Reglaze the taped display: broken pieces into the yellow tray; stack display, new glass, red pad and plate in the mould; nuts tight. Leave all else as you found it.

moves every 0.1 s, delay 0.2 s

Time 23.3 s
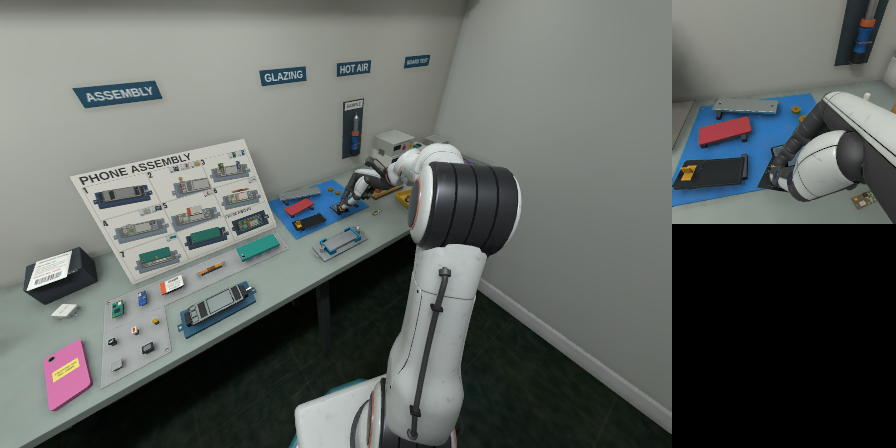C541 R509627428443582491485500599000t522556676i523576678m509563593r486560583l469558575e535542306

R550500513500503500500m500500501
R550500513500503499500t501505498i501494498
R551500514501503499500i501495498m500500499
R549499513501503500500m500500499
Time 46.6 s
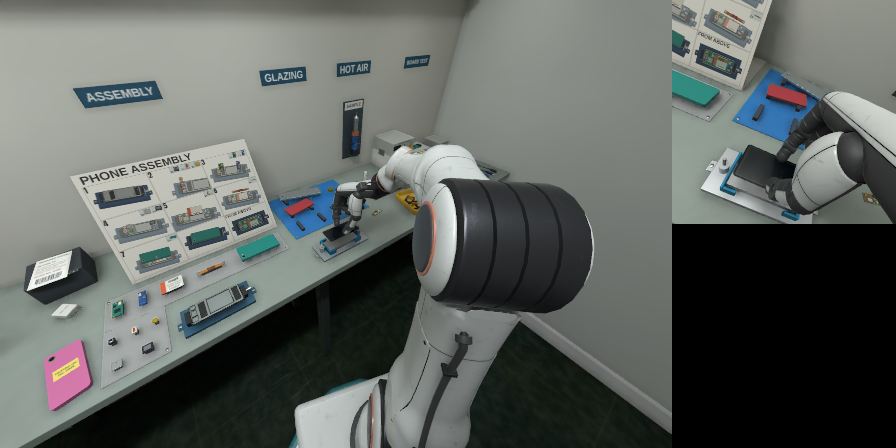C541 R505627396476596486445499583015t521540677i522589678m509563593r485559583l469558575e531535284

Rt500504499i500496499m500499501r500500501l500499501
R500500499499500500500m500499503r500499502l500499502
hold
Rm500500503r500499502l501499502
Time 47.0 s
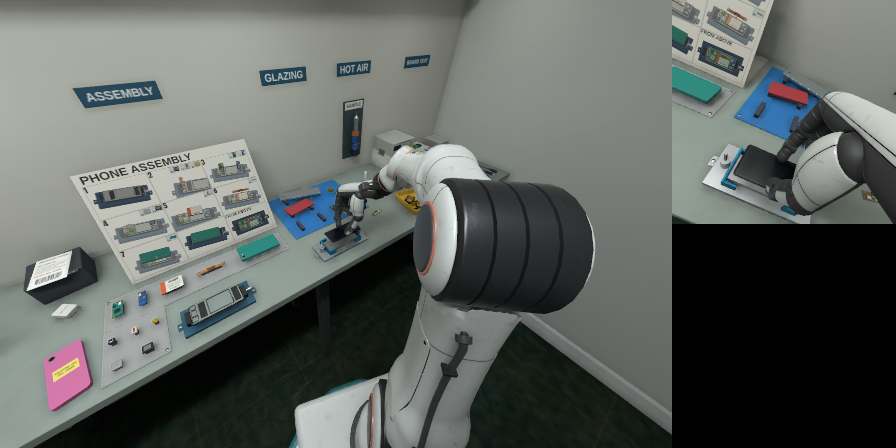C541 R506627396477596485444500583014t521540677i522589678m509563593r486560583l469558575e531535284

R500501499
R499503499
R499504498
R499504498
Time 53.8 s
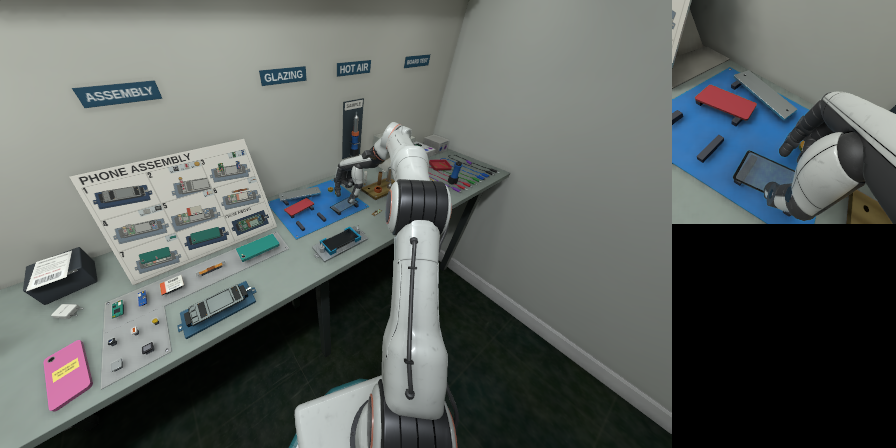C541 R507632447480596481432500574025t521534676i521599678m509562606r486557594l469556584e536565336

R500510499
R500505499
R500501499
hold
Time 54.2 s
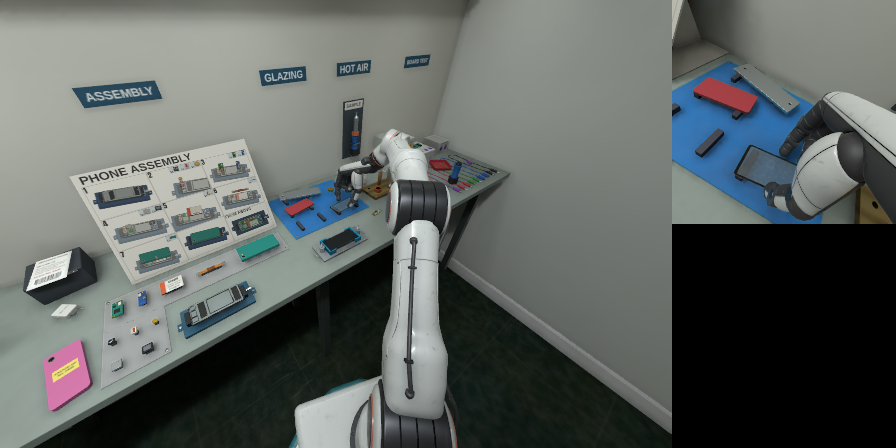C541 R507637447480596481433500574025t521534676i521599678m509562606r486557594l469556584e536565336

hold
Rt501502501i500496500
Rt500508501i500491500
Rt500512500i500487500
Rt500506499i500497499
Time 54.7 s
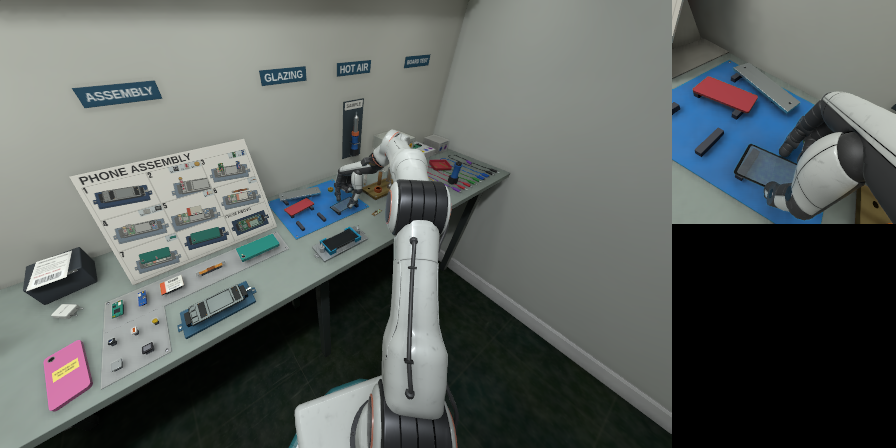C541 R507637447480596481433500574024t521535677i522598678m509562605r486557594l469556584e536565336

Rt500507498i501493498m500500499r500500499
Rt501510497i502490497m500500495r500500496l501500496
Rt501509498i501490498l501501496
Rt501510498i501490498m500500495r500500496
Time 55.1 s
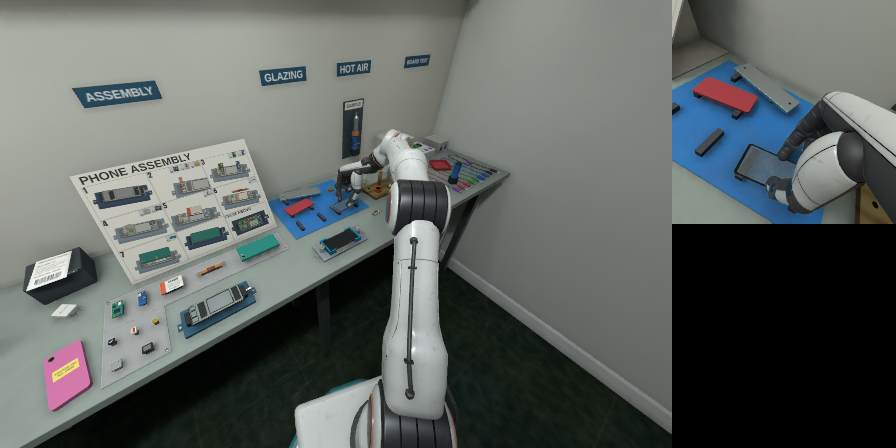C541 R507637447480596481433500574013t521542676i522590678m509562605r486557593l469556584e536565336

Rt501512497i501489497m500500495r500500496l501501497
Rt501513497i502488497r500500496l501501497
Rm500500496r500501496l501501497
Rm500500496r500501496l500501497
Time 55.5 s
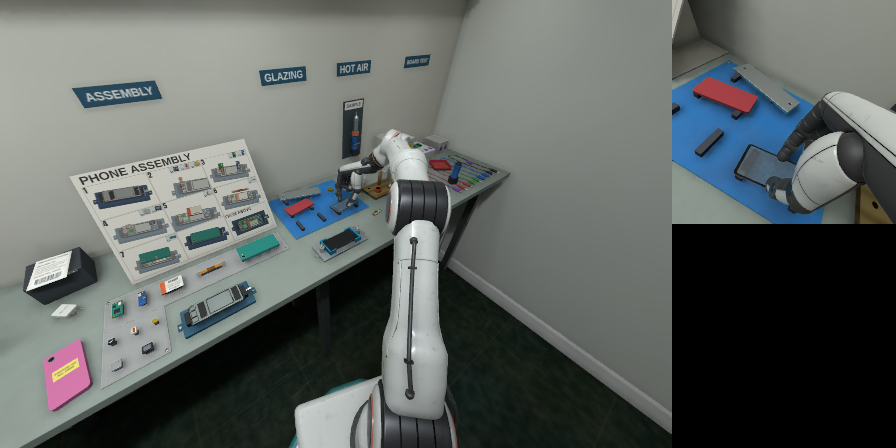C541 R507637447480596481433500574013t521542677i522590678m509562598r486557588l470557579e536565336

R500496499m500500496r500501496l500501497
R500490498m500500496r500501496l500501497
R499481496t501511497i501490497m500501496r500501497l500501497
R499475492t500507498i500493498r500502498
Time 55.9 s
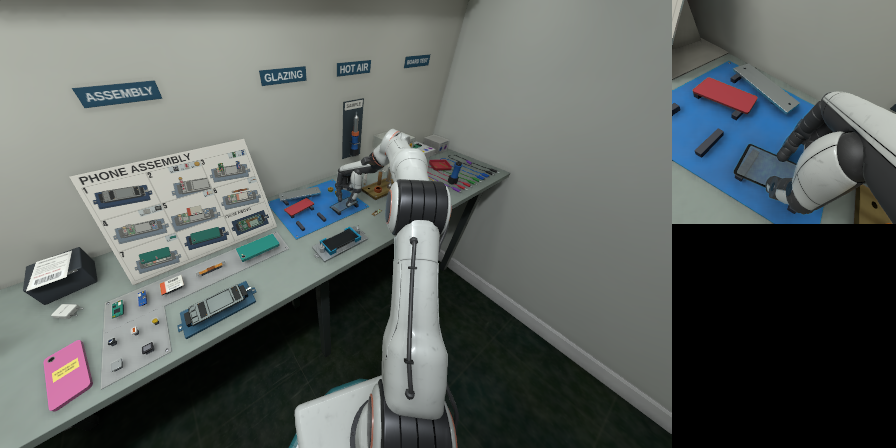C541 R507636447480596481433500574013t521542677i522590678m510562593r486558583l469559575e536565336

R499480482500501500500t500506499i500494499m500501500r499502499l501500500
R499488472500502500500m500500502r499501501l501499502
R498494461500503500500t501506499
R497497453500503500500t501507498i501493498
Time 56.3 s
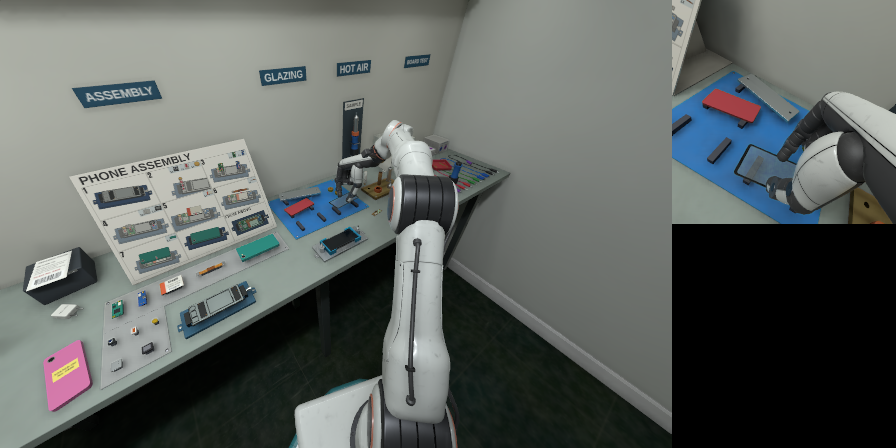C541 R506628442479596482434500575013t521542677i521590678m510563590r486560581l469559573e535560332

R497499449500503500500t501508498i501492497
R497499448499503500500t501509498i502490497m499501499r500501498l500500499
R497499448499502500500t501511497i502489497m499501498l500501498
R497500449499502499500t501512497i502488497r500501498
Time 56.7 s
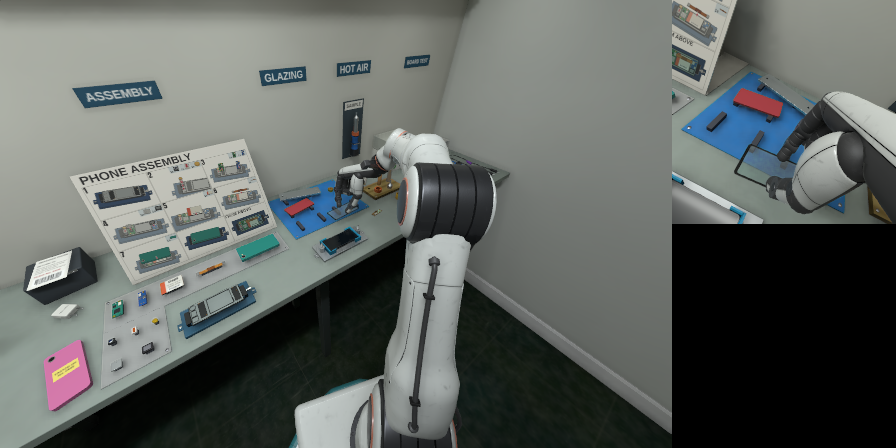C541 R505627422478596484438499579013t521542677i521590678m510563592r485560582l469559575e533545313

R497505456499502499500
R498511463498502500500m500500499r500501499
R499510473
R499506484
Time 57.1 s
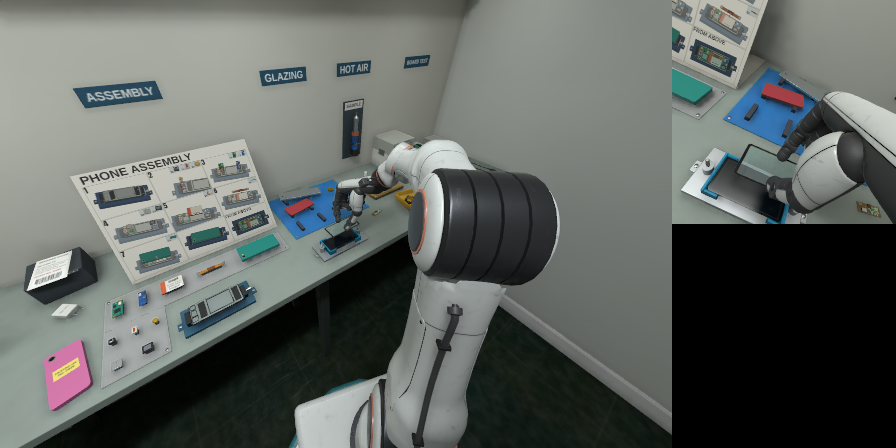C541 R505629401478596485442499581013t521542677i522590678m509564590r486561580l469560573e532537292

R499503493499500500500
Rt501509498i501491498
Rt501506499i500494499m500500501
Rm500499502r500499501l501499501
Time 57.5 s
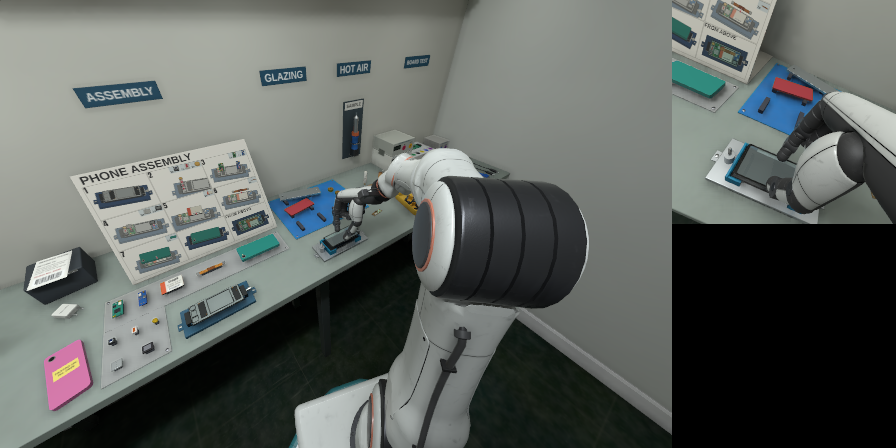C541 R505632395477596484443500582013t521542677i522590678m509564589r486561580l469560573e531535285

Rm500499503r500499502l501499502
R499500498i501494498m500499503r500499503
R498501498500501500500
R499503498
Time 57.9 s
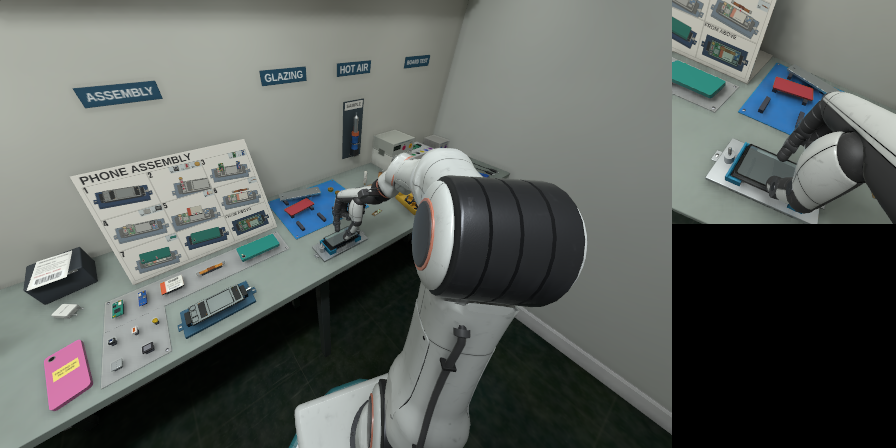C541 R505632395477596484443500582013t521543677i521590679m509563591r486560581l469559574e531535286

R500504499
R500504499m500500501l501499501
R500504499
R500503499
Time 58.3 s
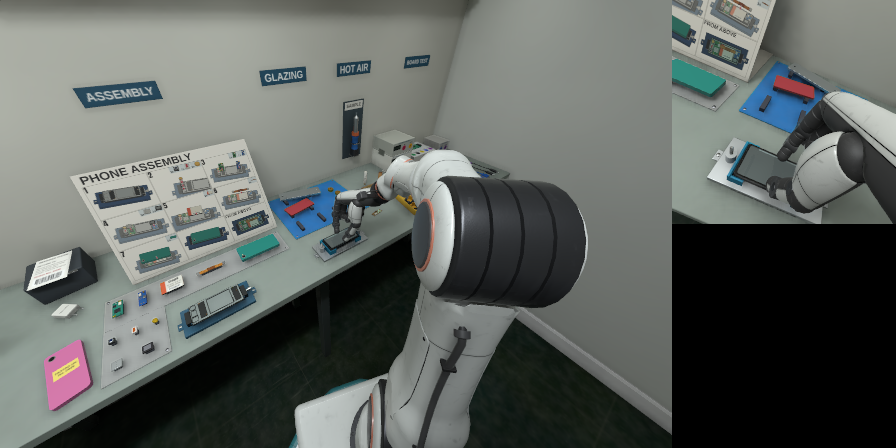C541 R504633394477596484443500582013t521542677i522590678m509562592r486560583l469559575e531535285

R500503500
R500502500
R500499499
Rt501507498i501492498m500501500
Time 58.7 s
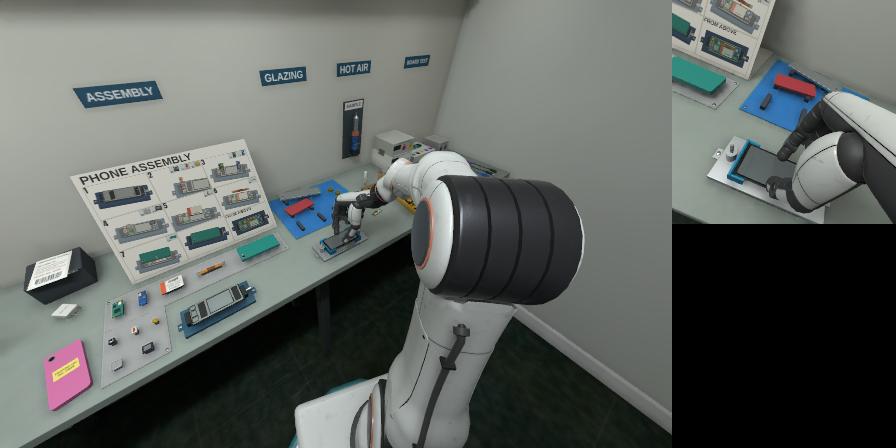C541 R504635394477596484443500582013t521542677i522590678m509562593r486560583l470558575e531535286

Rr500500499l500501499
Rm500501499
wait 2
Rr499500499
Rt501505499i501494499m500500501r499500500l501500501
Rt501500499i500500499m500499506r500499503l501498503
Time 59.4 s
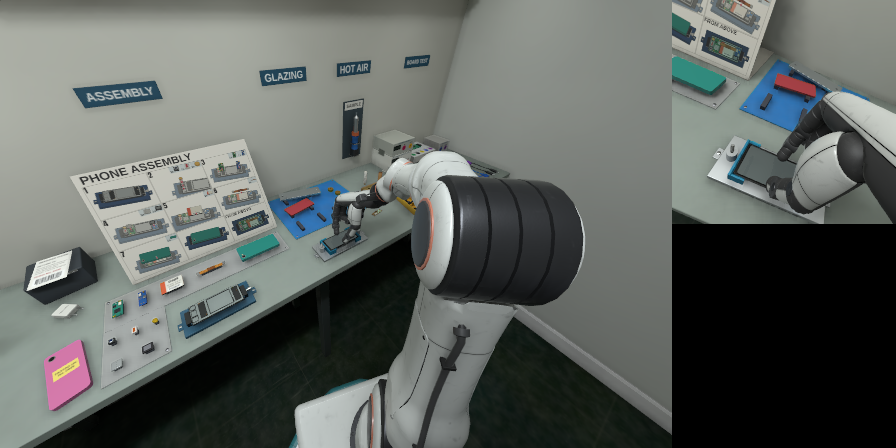C541 R504635394477596484443500582013t521542677i522590678m509563592r486560582l469559574e531535286

R501499500t500495500i499505500r500498510l500499504
Rt500494500i499507500m499499511l501498508
Rt500494500i499507500r500499507
Rt500497500i500503500m500500506l501498504
Rr500500502l500500502
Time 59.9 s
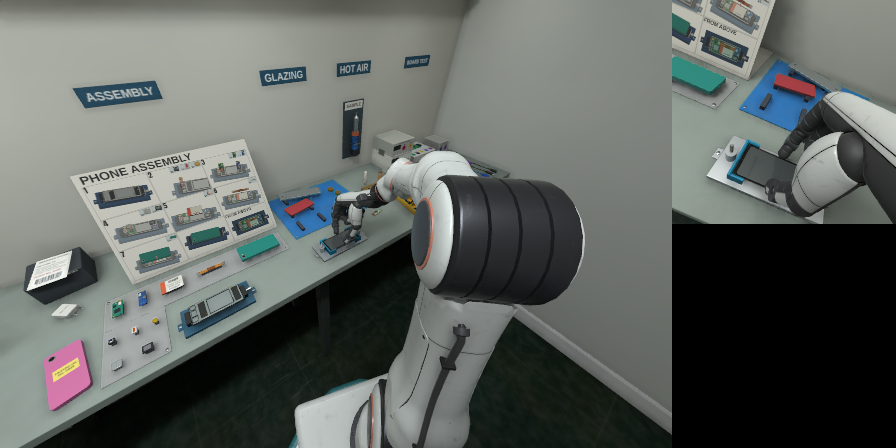C541 R504635394477596484443500582020t521537676i521596678m509561601r486558592l469556581e531535286

Ri500499500r500500501
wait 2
R500494499l501500500
R499487500t500499500i500501500
R496480505
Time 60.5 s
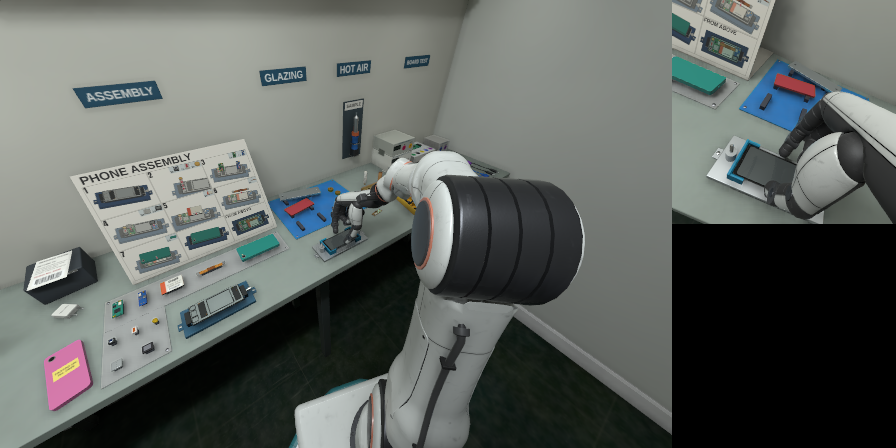C541 R504635394477596484443500582023t521535676i522598678m509562605r486557594l469556584e531535286

R491479511499499500500
R482486521499497501500
R474495530498496503500
R469500538497496503500
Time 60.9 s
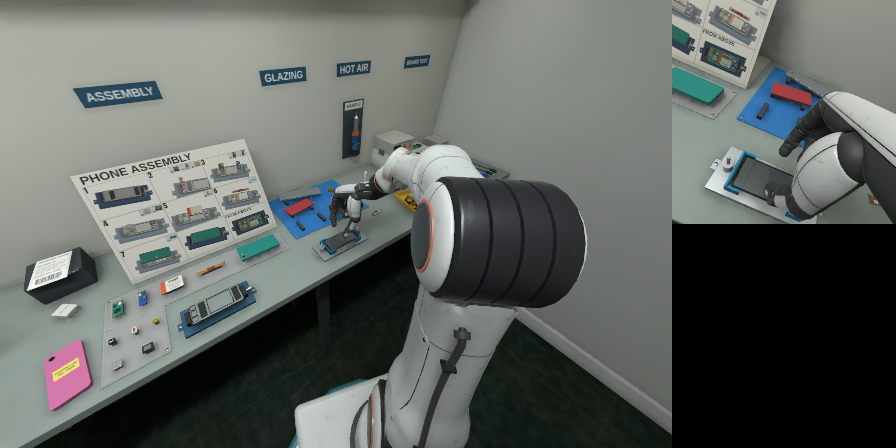C541 R502627397477596484443500582024t521535676i522599678m509562605r486557594l470556584e531535286

R466500542498496503500
R464500542498496504500
R464500543499496504500
R463501544499496504500
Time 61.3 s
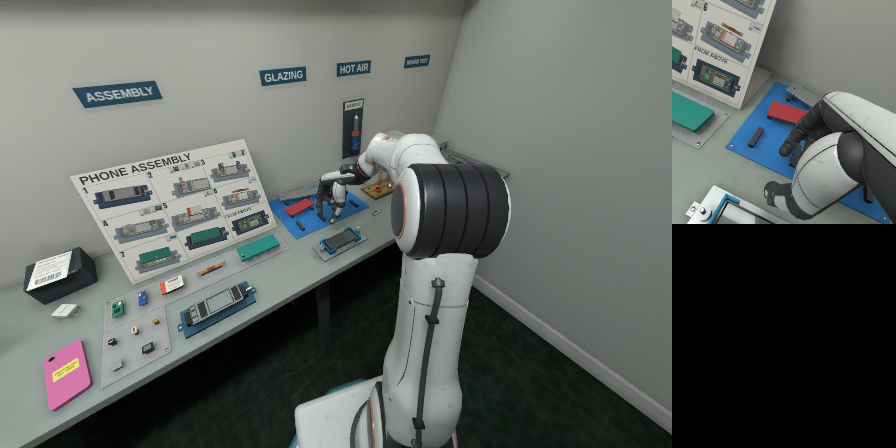C541 R489626412476594478438502578024t521535676i522599678m509562605r486557594l470556584e529541304

R464502543499496505500
R468506539499496505500
R472509534499497504500
R480508524
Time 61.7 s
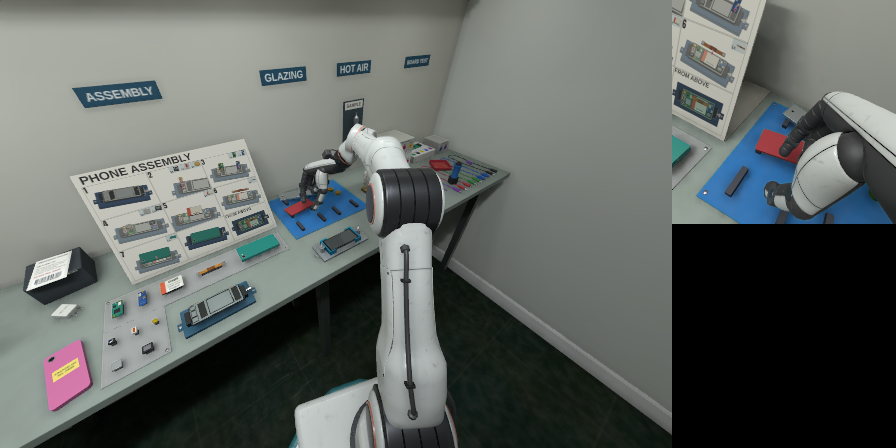C541 R473626430473592472432502573024t521535676i522599678m509562605r486557594l470556584e525555325

R488503514501500502500
R495499506501500502500
hold
hold
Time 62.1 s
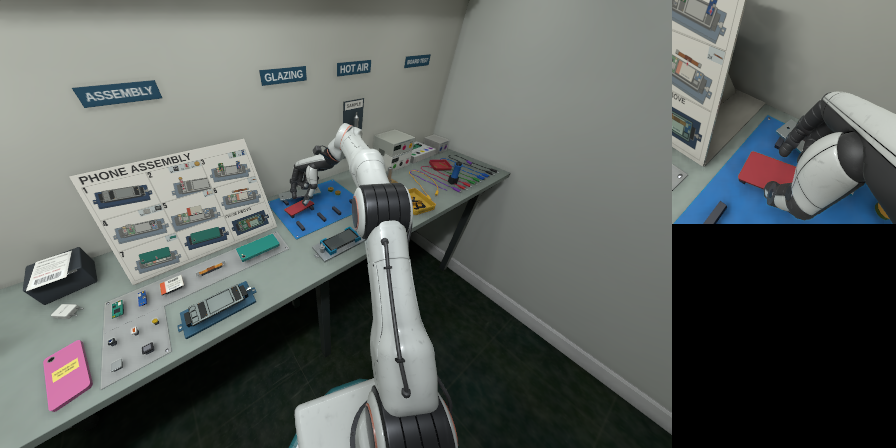C541 R463630442472591469429501570024t521535676i522599678m509562605r486557594l470556584e521569339

hold
hold
R500503499
R499507499
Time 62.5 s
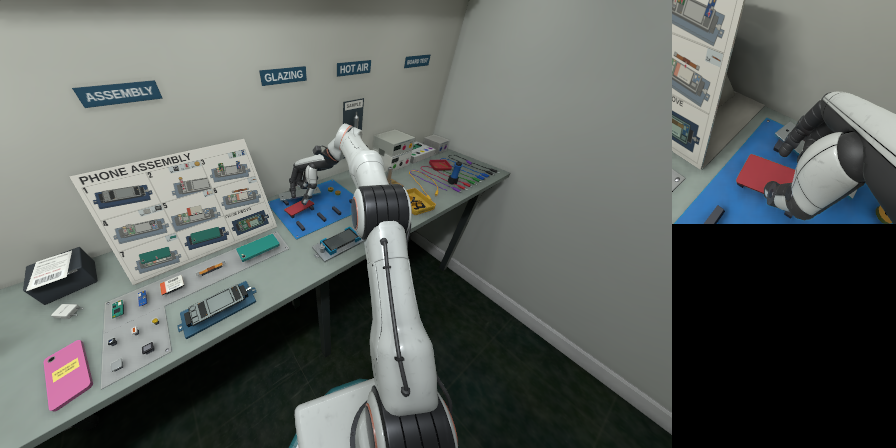C541 R464629442470591470429500571024t521535676i522599678m509562605r486557594l470556584e521569339

R499511499501501500500
R500512499
R500510499500501500500
R500506499
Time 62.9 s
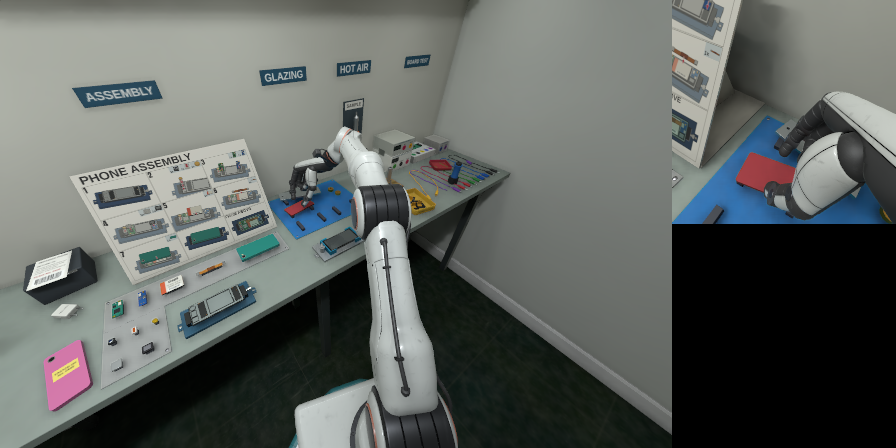C541 R463632442470591470430500571024t521535676i522599678m509562605r486557594l470556584e521569339

hold
hold
hold
Rt500505500i499494500
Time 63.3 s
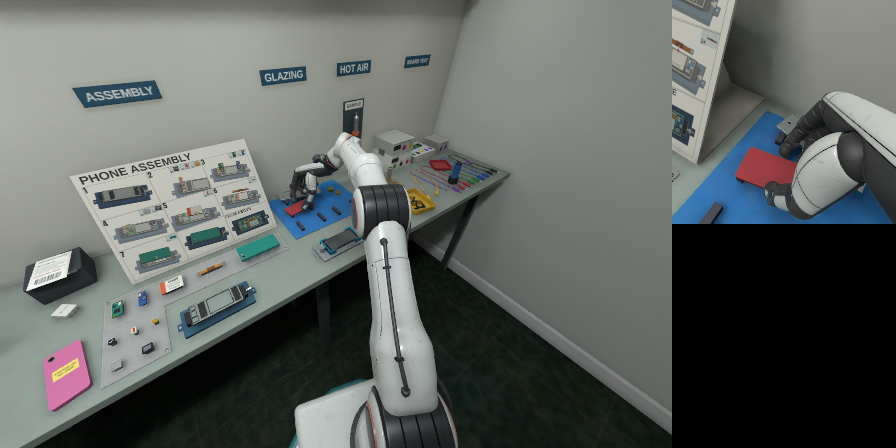C541 R463636442470591470430500572024t521535676i522599678m509562605r486557594l470556584e521569338

Rt500511500i500488500
Rt500511500i500488500
Rt500503500i500496499r500500499
Rt501501499m500500496r500500496l500500497
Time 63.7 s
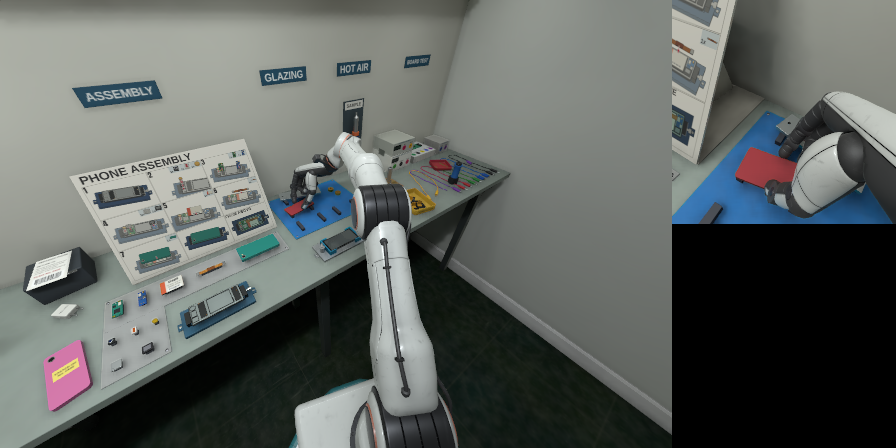C541 R463636442470591471430500572017t521539676i521594679m509562605r486557594l470556584e521569338

Ri501498498l500500496
Rm500500495r500500496
Rm500500495r500500496l501501497
Rt500503499r500501496l501501497
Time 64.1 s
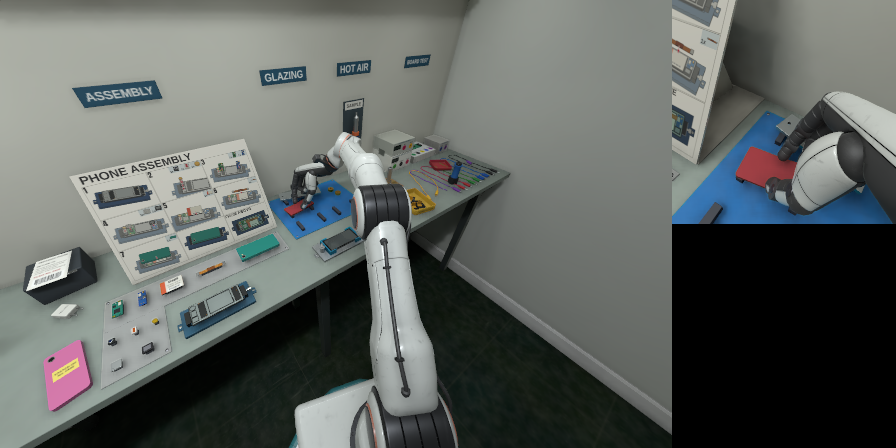C541 R463636442470591471430500572015t521540677i522591678m509562602r486557591l470556582e521569338

Rm500500496
Rr500501497l500501498
R501496499
R501492499r499501498
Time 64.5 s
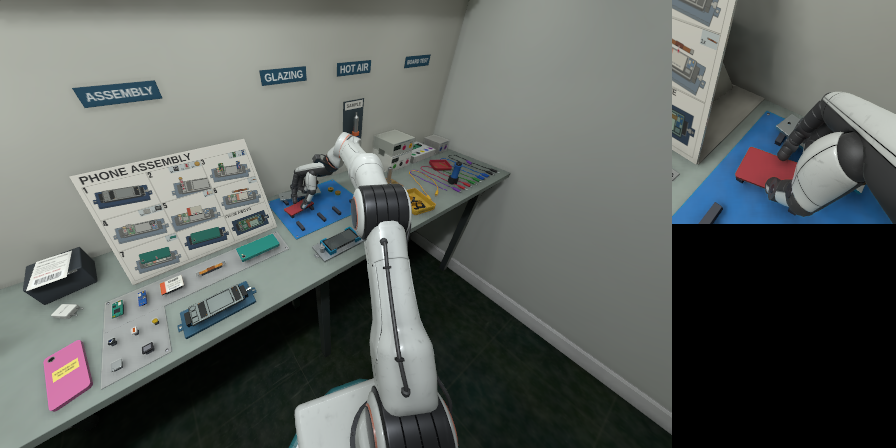C541 R463636442470591471430500572015t522540676i522591678m509562597r486558587l470557578e521569338

R501484499i500497499m500501499
R502475497l501500499
R506474492r500501499
R513480485500501500500t500504499m500500499
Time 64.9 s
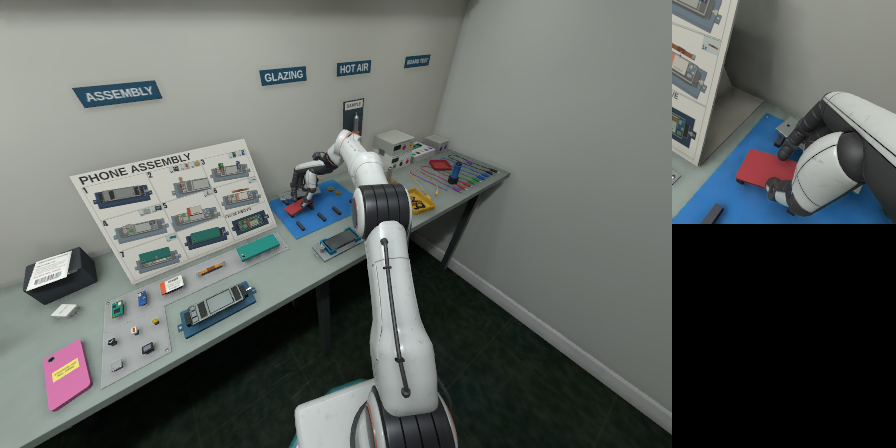C541 R463633442470591471430500572015t521540676i522591678m510562595r486559585l469558577e521568338

R520488476500502500500r500501499
R527494468500503500500
R533497463500504500500i500496499m499500499r500501499l500500499
R535499461499503500500
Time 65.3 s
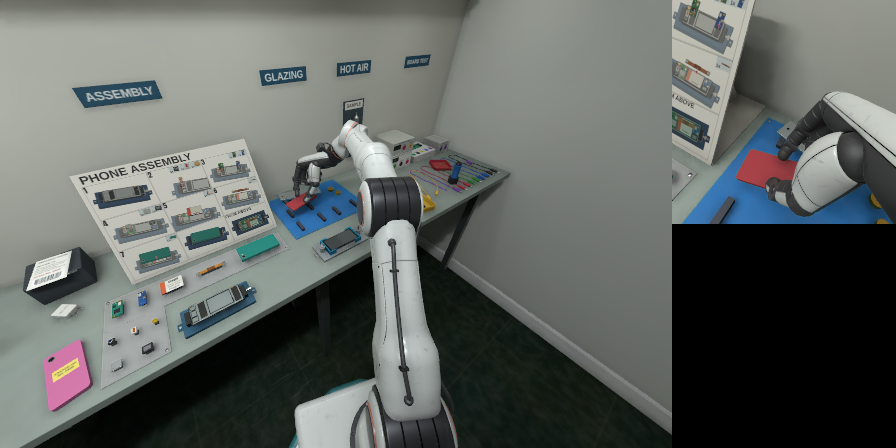C541 R468624436469591472432500573016t521540676i522591677m510563594r486559584l470558576e524560331

R536499460499503500500
R536499459499503499500
R535499459499503499500
R534500460499503499500
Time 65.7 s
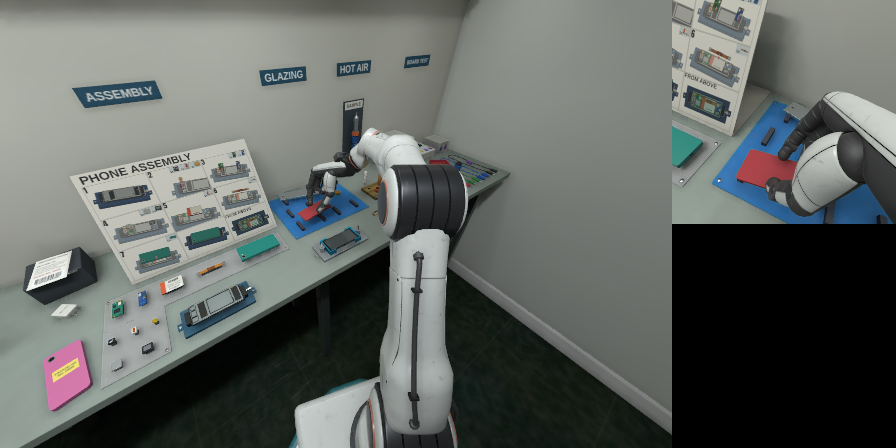C541 R483624420467591474436499577016t521540676i522591677m509563593r486560583l469558575e529546313

R533503463499502499500
R529509467499502499500
R523512474
R515510483498500500500
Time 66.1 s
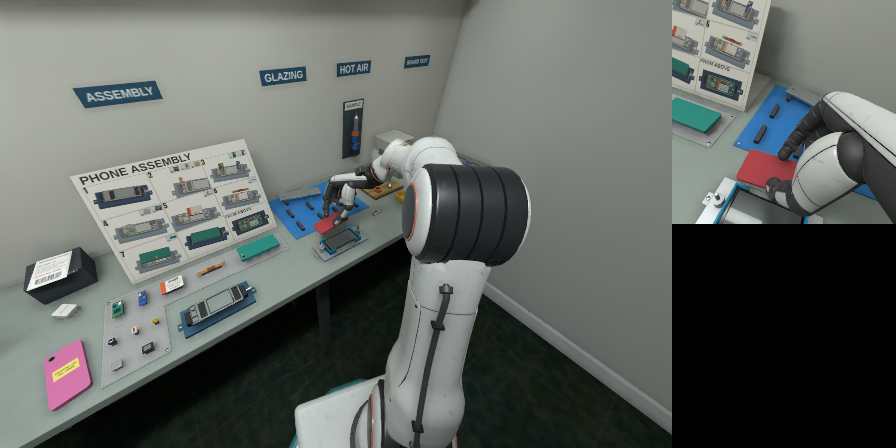C541 R498625403466591477441498581016t521540676i522591677m509563593r486560583l469558575e532538297

R508507491498500500500
hold
hold
hold
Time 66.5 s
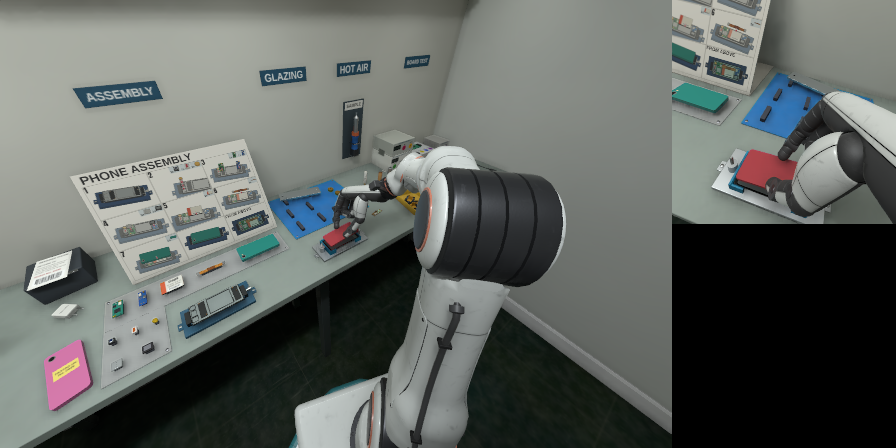C541 R505630395465591476443499582016t521540676i522591677m509563593r486560583l469558575e533537292

hold
R500500499
R500502499500500499500
R500503499
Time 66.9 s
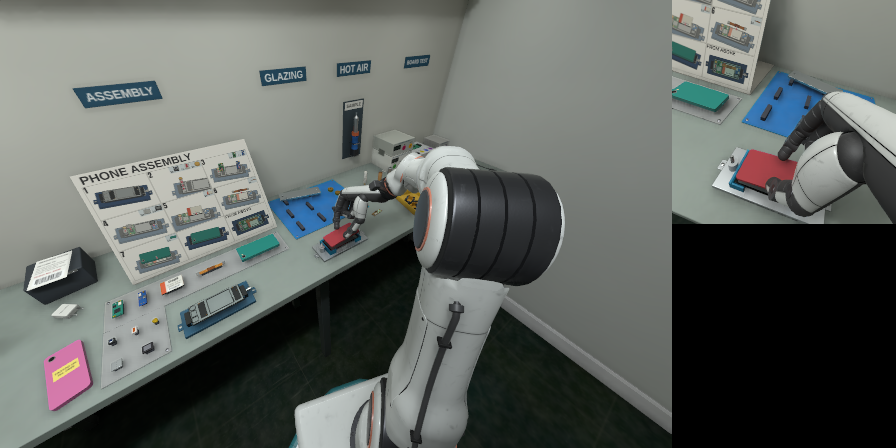C541 R505630395465591476442500582016t521540676i522591677m509563593r486560583l469558575e533537292

R500503499
R500503499
R500504499
R500504499
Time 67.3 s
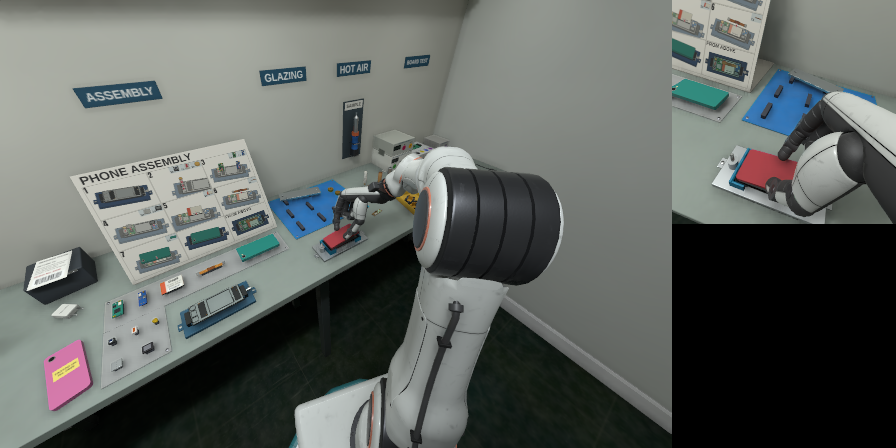C541 R505631395466591475442501582016t521540676i522591677m509563593r486560583l469558575e533537292

R500504499
R500504499
R500503499
R500502500
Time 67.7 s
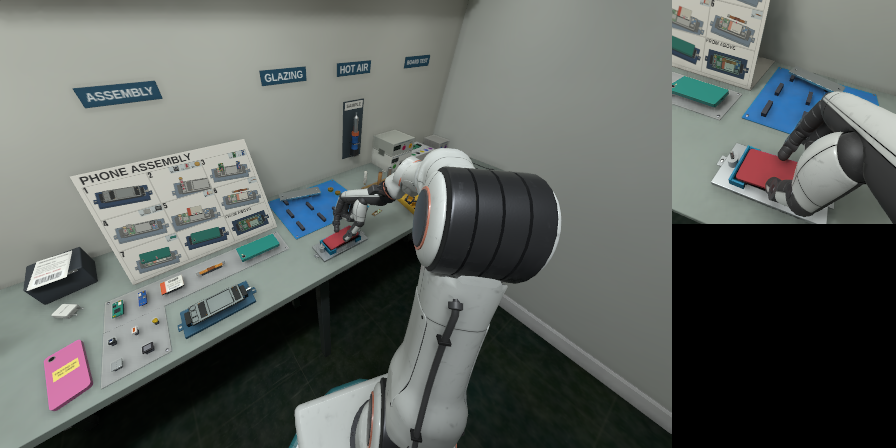C541 R505633395466591475442501582016t521540676i522591677m509563593r486560583l469558575e533537293

R500502500
R500502499
R500499499
hold
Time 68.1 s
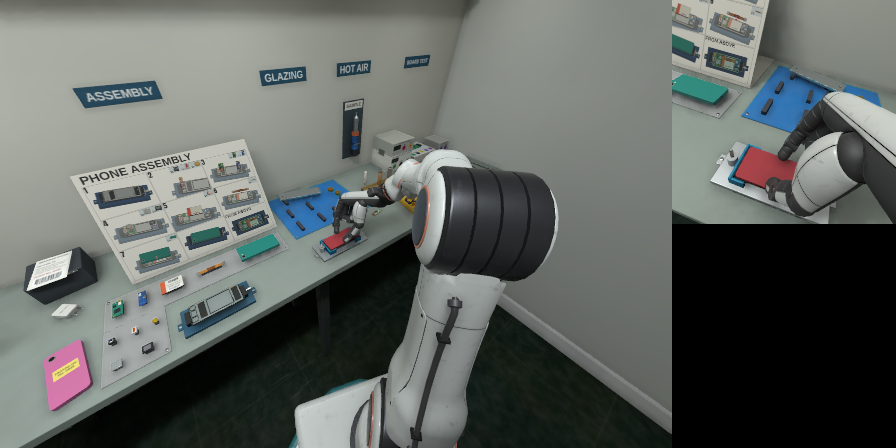C541 R504634395466591475442501582016t522540676i522591677m509563593r486560583l469558575e533537293

hold
hold
hold
hold
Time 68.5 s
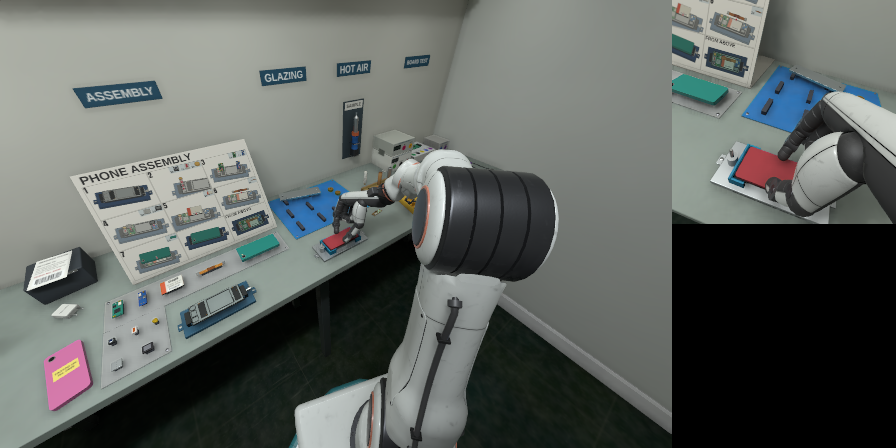C541 R504634395466591475442501582016t521540676i522591677m509563593r486560583l469558575e533537293

hold
R501499499t500502500i500498500m500500502r500499501l501500501
Rt500499500i500502500m500501505r500499503l500499502
Rt500496501i500506501m500499510r500496506l501498508
Rt500495500m500500506r500496506
Rm500500503r500497505
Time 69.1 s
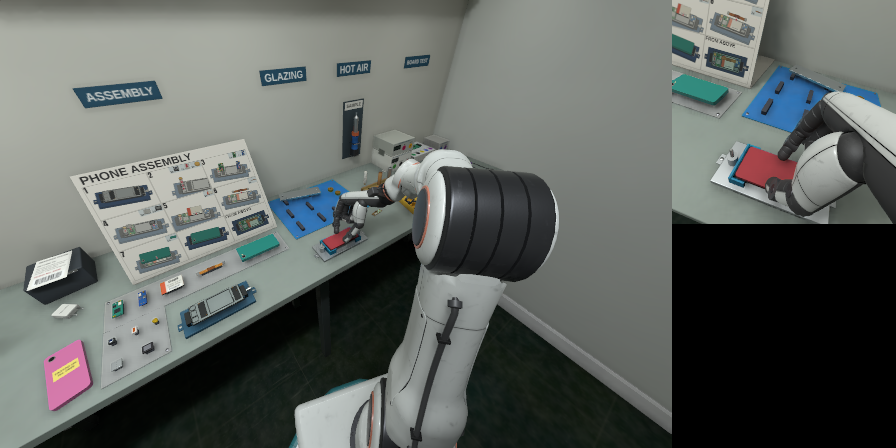C541 R505634395466591475442500582015t522540676i522592678m509563595r486559584l469558576e533537293

Rt500498500m500500503r500500503l500500503
Rm500500503r500501502
Rm500500503r500501502
Rm500500502r500501502
